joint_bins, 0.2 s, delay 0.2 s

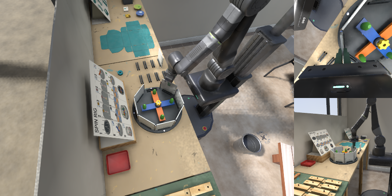R joints -3 22 120 0 38 -128, 362 -51 133, 0 0 -100, 76 65 0, 4. Torso joints 522. Base. Camera 692 405 917, -17 -45 -88, -95 31 2

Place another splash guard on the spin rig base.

128 133 129 128 122 128 1 128 128 128 128
